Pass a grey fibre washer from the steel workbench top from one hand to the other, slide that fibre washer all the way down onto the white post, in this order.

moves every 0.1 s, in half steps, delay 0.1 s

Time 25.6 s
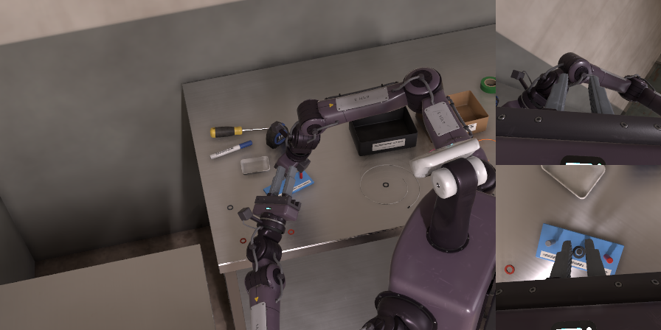C547 R498884597472593524565500576017e588797581 L500820546531461587574452452028e483847407

R501516497e485500498
R501518497
R501518497
R502520499
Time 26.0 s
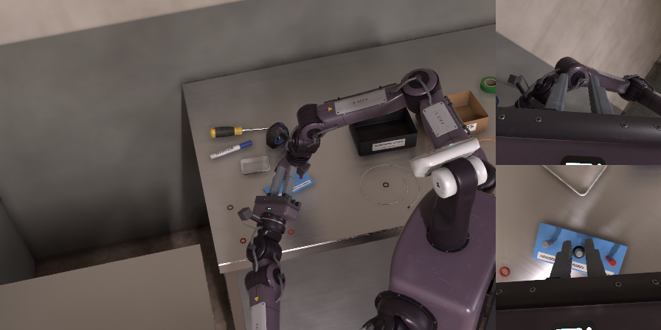C547 R497888597472593524565500576017e587797581 L500820546531461587574452452028e483847407

R502516499
R501510497
R501502497
hold
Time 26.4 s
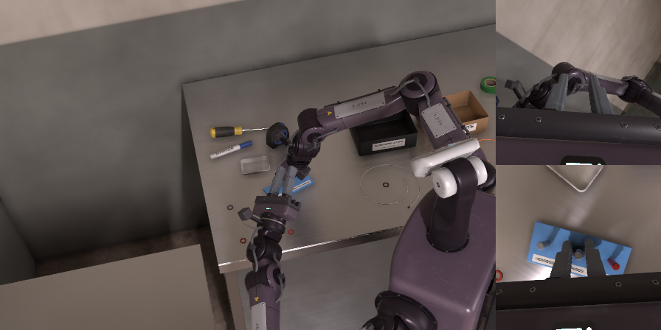C547 R498892597472593524565500576017e586799581 L500820546531461587574452452028e483847407

hold
R501498497500500500510
R501498497500500500509
hold
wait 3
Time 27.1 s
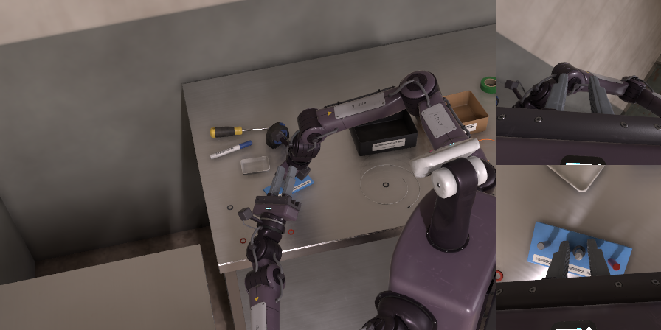C547 R497892597472593524565500576026e586799581 L500820546531461587574452452028e483847407

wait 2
R502490499
R502478499
R502456496
R509438492
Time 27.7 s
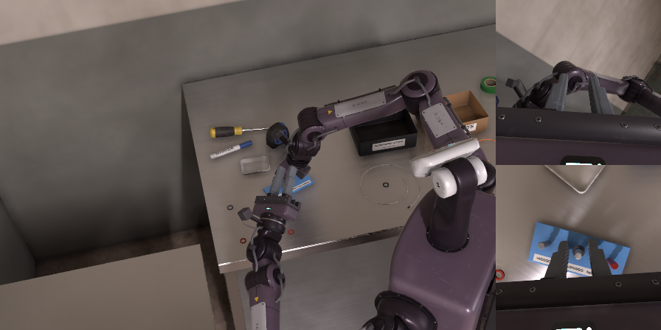C547 R498890597472593524565500576026e587798581 L500820546531461587574452452028e483847407

R522428479
R535428466
R540436463
R536448468
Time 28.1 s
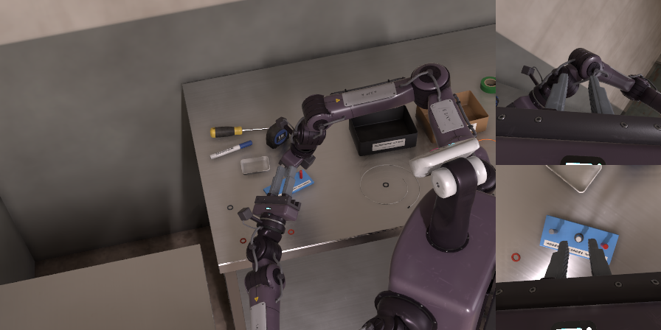C547 R502875593472593524565500576026e594793581 L500820546531461587574452452028e483847407

R526464477
R515478486
R506490491
hold
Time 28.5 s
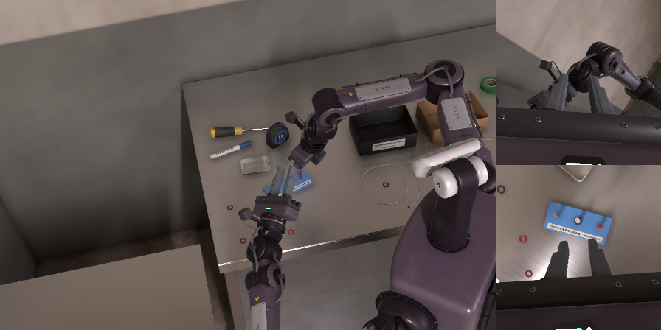C547 R508867588472593524565500576026e599791582 L500820546531461587574452452028e483847407

hold
hold
hold
hold
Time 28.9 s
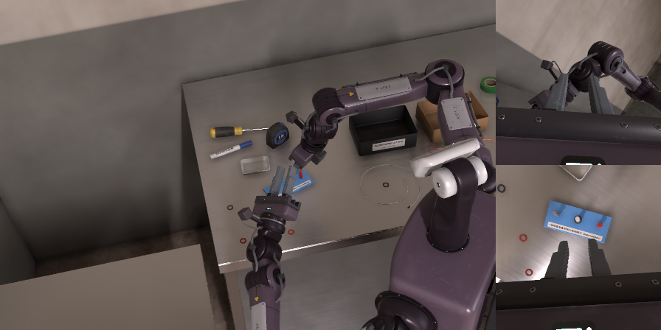C547 R508867588472593524565500576026e599791582 L500820546531461587574452452028e483847407

hold
hold
hold
hold
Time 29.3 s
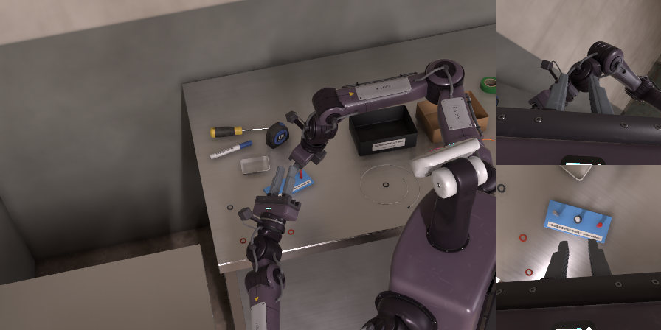C547 R508867588472593524565500576026e599791582 L500820546531461587574452452028e483847407

done
